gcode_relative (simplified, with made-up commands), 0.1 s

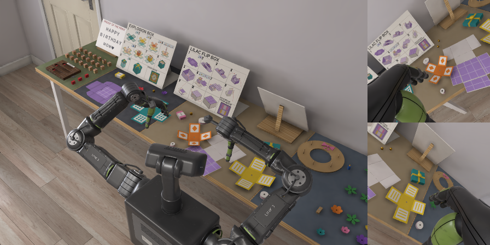R 425 30 282, 0 0 -100, 100 0 0, 96, tips 15 -12 123, 21 106 124, 4 106 125, -13 107 122, -28 104 102. L 364 419 272, 0 -3 -100, -100 4 -1, 96, tips 15 12 123, 21 -106 124, 4 -106 125, -13 -107 122, -28 -104 102. Base. Camera -543 -565 1340, 57 52 -63, 67 -74 -1

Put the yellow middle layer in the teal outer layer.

T2 G91 G1 X2.1 Y-2.2 Z-2.4 A0.2 B0.3 C-1.1 S96.0
